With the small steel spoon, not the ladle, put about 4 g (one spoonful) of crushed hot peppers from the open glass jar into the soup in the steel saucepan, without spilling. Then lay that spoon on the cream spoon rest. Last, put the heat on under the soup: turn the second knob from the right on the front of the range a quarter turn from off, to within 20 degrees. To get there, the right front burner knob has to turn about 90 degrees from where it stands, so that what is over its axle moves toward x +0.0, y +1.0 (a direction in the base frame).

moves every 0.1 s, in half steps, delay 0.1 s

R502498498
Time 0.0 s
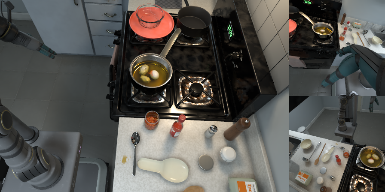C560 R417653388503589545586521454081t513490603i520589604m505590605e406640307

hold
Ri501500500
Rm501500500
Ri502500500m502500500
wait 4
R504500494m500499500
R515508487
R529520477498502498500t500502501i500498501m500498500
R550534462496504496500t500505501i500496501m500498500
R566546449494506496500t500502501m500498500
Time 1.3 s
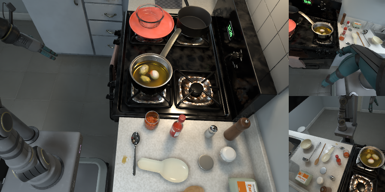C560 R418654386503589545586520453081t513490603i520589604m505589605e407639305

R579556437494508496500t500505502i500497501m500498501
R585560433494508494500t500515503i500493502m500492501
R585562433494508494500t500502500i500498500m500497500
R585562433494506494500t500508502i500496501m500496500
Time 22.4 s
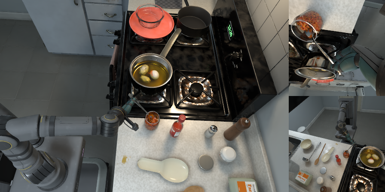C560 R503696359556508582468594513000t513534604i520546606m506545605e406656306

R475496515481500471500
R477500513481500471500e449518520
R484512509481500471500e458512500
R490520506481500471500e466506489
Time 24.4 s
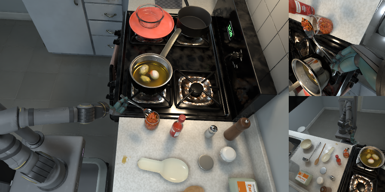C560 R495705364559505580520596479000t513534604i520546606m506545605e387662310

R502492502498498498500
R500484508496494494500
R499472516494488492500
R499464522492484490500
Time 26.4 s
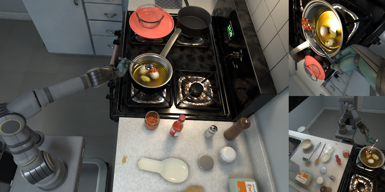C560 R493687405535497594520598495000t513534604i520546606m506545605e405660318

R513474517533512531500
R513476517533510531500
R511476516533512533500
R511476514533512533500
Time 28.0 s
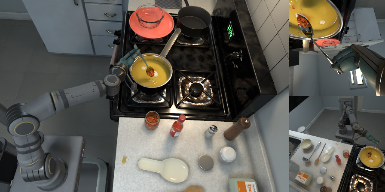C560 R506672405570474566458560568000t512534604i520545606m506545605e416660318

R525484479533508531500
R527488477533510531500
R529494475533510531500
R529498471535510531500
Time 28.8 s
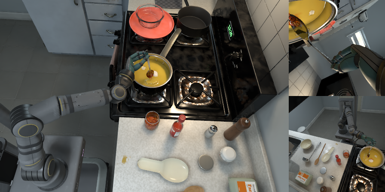C560 R516670397586481548453510588000t512534604i520545605m506546606e419660317

R529500469533510529500
R527500473531510529500e504502508
R523500475527508523500
R517500481519506517500
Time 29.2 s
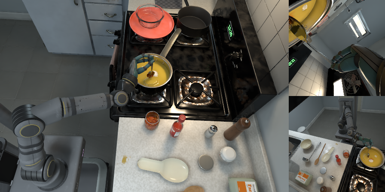C560 R521671392591488539459484590000t512534605i521544606m505546606e420660317

R510500488512504510500
hold
hold
hold
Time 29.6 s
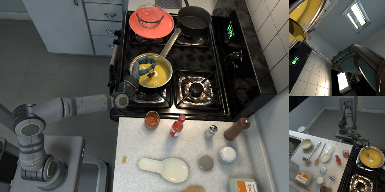C560 R524671390593492536464473589000t512534605i521544605m505546606e420660317

hold
hold
R500498496
hold
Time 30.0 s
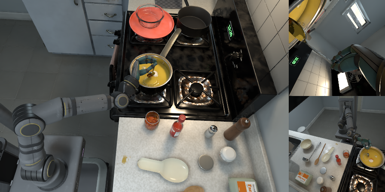C560 R524671390593492535464473589000t512534605i521544605m505546606e420660317

hold
hold
hold
hold
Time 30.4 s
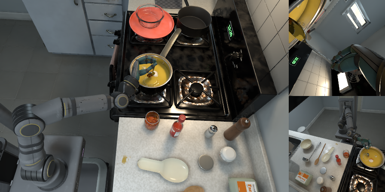C560 R524671390593492535464473589000t512534605i521544605m505546606e420660317

hold
hold
hold
hold
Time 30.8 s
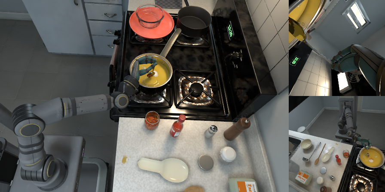C560 R524671390593492535464473589000t512534605i521544605m505546606e420660317

Rt502507497m500496497
hold
hold
hold
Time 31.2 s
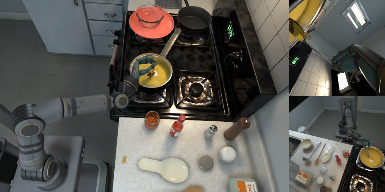C560 R524671390593492535464473589000t513534604i521544605m505546605e420660317

hold
hold
hold
hold
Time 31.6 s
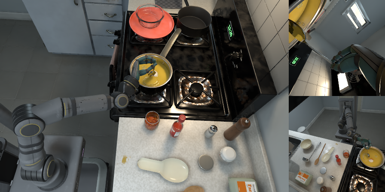C560 R524671390593492535464473589000t513534604i521544605m505546605e420660317

hold
hold
hold
hold
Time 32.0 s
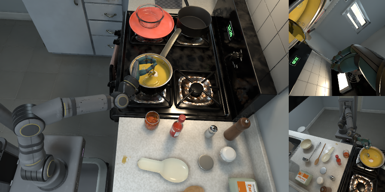C560 R524671390593492535464473589000t513534604i521544605m505546605e420660317

hold
hold
hold
hold
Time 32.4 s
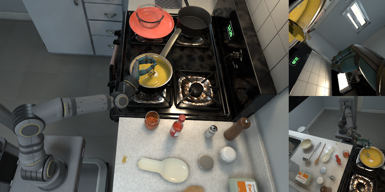C560 R524671390593492535464473589000t513534604i521544605m505546605e420660317

hold
hold
Ri498496498m500497499
hold
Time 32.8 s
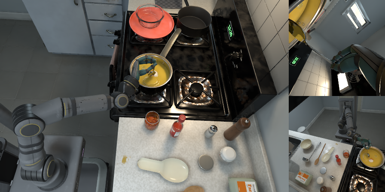C560 R524671390593492535464473589000t513534604i521544605m505546605e420660317

hold
hold
hold
hold
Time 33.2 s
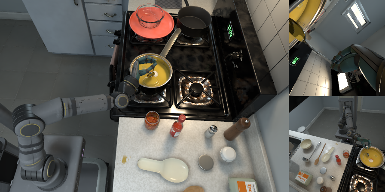C560 R524671390593492535464473589000t512534604i520544605m506546605e420660317

hold
hold
hold
hold
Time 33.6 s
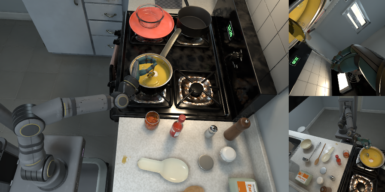C560 R524671390593492535464473589000t512534604i519544605m506546605e420660317

hold
hold
hold
hold
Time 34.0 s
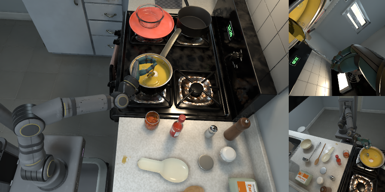C560 R524671390593492535464473589000t512534604i519544605m506546605e420660317

hold
hold
hold
hold
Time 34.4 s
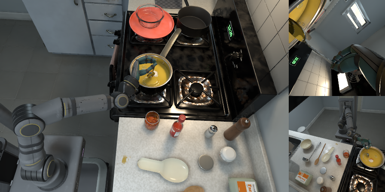C560 R524671390593492535464473589000t512534604i519544605m506546605e420660317

hold
hold
Ri500497499
hold
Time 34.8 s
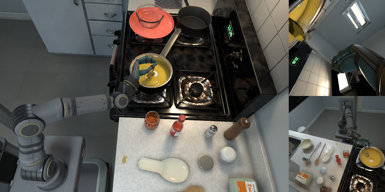C560 R524671390593492535464473589000t512534604i519544605m506546605e420660317

hold
hold
hold
hold
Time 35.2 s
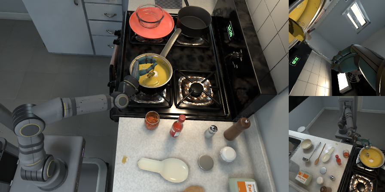C560 R524671390593492535464473589000t513534604i520544605m506546605e420660317

hold
hold
hold
hold
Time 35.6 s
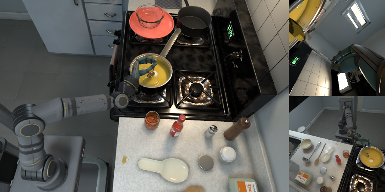C560 R524671390593492535464473589000t513534604i520544605m506546605e420660317

hold
hold
hold
hold
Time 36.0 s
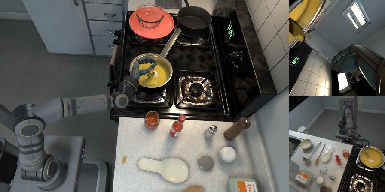C560 R524671390593492535464473589000t513534604i520544605m506546605e420660317

hold
hold
hold
hold
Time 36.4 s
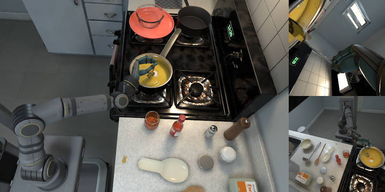C560 R524671390593492535464473589000t513534604i520544605m506546605e420660317

hold
hold
hold
hold
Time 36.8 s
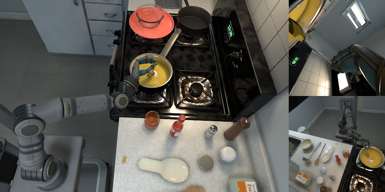C560 R524671390593492535464473589000t513534604i520544605m506546605e420660317

hold
hold
hold
hold
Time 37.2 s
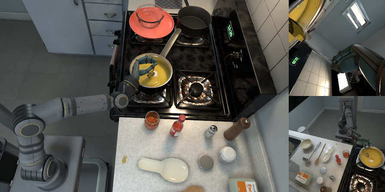C560 R524671390593492535464473589000t513534604i520544605m506546605e420660317

hold
hold
hold
hold
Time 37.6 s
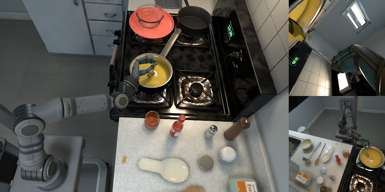C560 R524671390593492535464473589000t513534604i520544605m506546605e420660317

Rt502507498m499495498
hold
hold
hold
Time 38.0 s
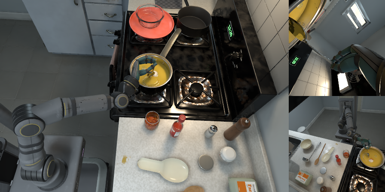C560 R524671390593492535464473589000t513533604i520544605m505545605e420660317

Rm500497499
hold
hold
hold
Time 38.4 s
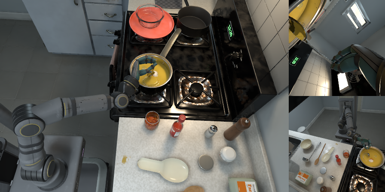C560 R524671390593492535464473589000t513533604i520544605m505546605e420660317

hold
hold
hold
hold
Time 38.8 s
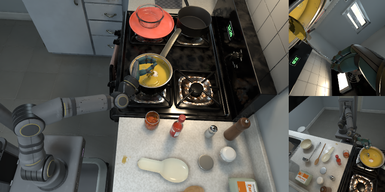C560 R524671390593492535464473589000t513533604i520544605m505546605e420660317

hold
hold
hold
hold
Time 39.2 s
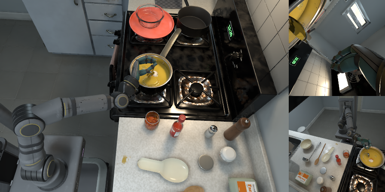C560 R524671390593492535464473589000t513533604i520544605m505546605e420660317

hold
hold
hold
hold
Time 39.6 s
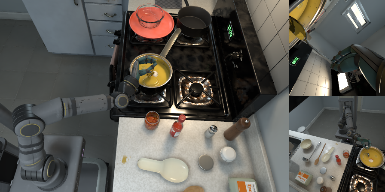C560 R524671390593492535464473589000t513533604i520544605m505546605e420660317

hold
hold
hold
hold
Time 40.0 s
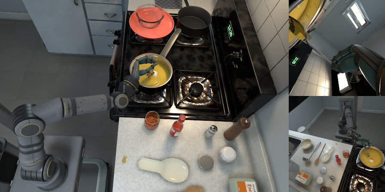C560 R524671390593492535464473589000t513533604i520544605m505546605e420660317

hold
hold
hold
hold
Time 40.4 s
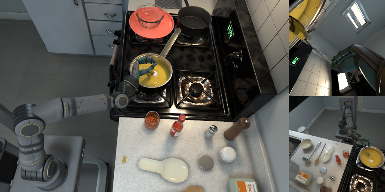C560 R524671390593492535464473589000t513533604i520544605m505546605e420660317

Rm500496498
hold
hold
hold
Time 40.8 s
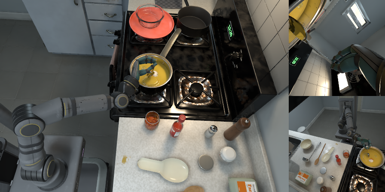C560 R524671390593492535464473589000t513533604i520544605m505546605e420660317

hold
hold
hold
hold
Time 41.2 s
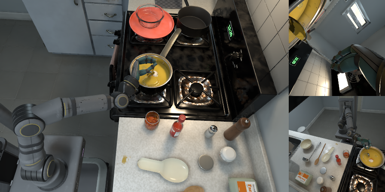C560 R524671390593492535464473589000t513533604i520544605m505546605e420660317

hold
hold
hold
hold
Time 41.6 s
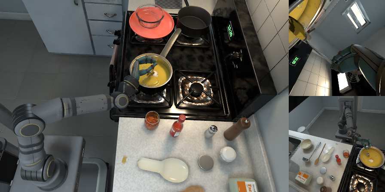C560 R524671390593492535464473589000t513533604i520544605m505546605e420660317

hold
hold
hold
hold
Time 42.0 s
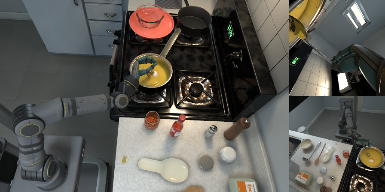C560 R524671390593492535464473589000t513533604i520544605m505545605e420660317

R502500496502500500500
R504504490510498504500
R509510484518498507500
R511514478526498511500
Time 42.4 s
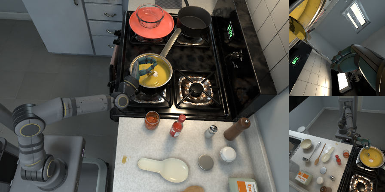C560 R524671389593492536464471589000t513533604i520544605m505546605e420660317

R515516473530498513500
R513516474532496513500
R513514476526496511500
R505502486512498502500
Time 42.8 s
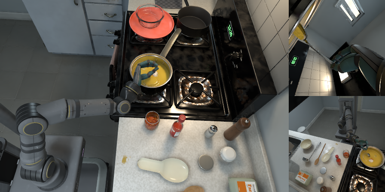C560 R526674385593493536465455582000t513533604i520544605m505546605e422661319

R494486494498498494500e501494482
R482470501483498483500
R474458505475498477500
R470450507467498471500
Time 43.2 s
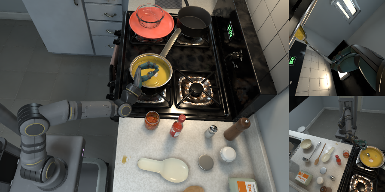C560 R525673384592491537463453580000t513533604i520544605m505546605e423661317

R468448507467498469500
R468448505465496469500
R468450501467496469500
R470456487469492469500
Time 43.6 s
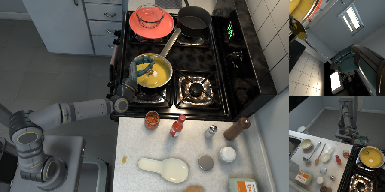C560 R519664386589482541456478587000t513533604i520544605m505546605e420658310

R471464469473486469500
R474478443475480471500
R477490421479474473500
R482502407481470475500
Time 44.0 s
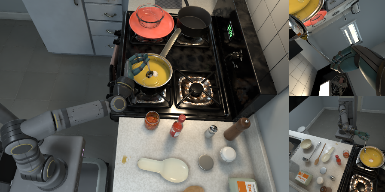C560 R514657382582474551448502585000t513533604i520544605m505545605e419656301

R486508403481466479500
R496518404478466487500
R506524406474464497500e532512559
R515530411472466503500e553520580
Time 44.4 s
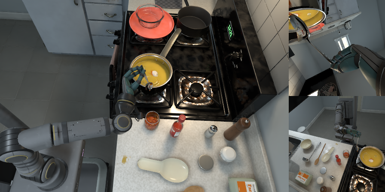C560 R510658367567471568434520573000t513533604i520544605m505545605e420655297

R519532421470466509500
R520532439469472513500
R522530457469478517500e569530525
R519524475473486515500e550522508
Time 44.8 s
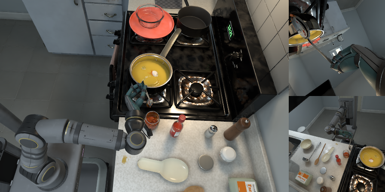C560 R512664353553487584421528554000t513533604i521544605m505545605e430659309

R515516487480492511500e534514499
R508508494488496508500
hold
hold
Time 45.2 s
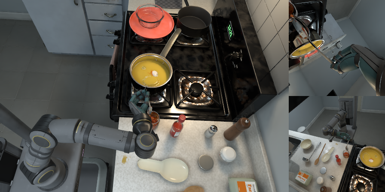C560 R515668350548503588415529545000t513533604i521545605m505545605e437662310

hold
hold
hold
hold
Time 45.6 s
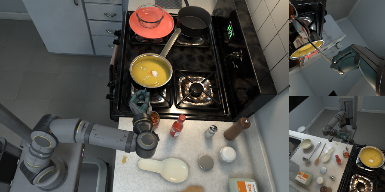C560 R515668350547504588415528545000t513533604i521545605m505545605e438663310

hold
hold
hold
Rt500507498
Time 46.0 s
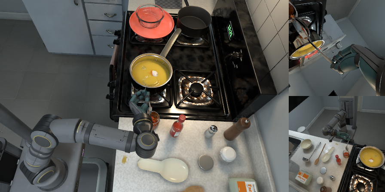C560 R515668350548504588415528545000t513533604i521545605m505545605e438663310

hold
hold
hold
hold
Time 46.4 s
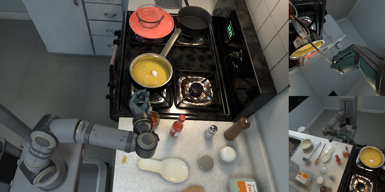C560 R515668350548504588415528545000t513533604i521545605m505545605e438663310

hold
hold
hold
hold
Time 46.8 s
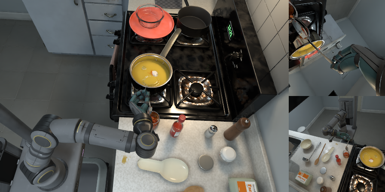C560 R515668350548504588415528545000t513533604i521545605m505545605e438663310

hold
hold
hold
hold
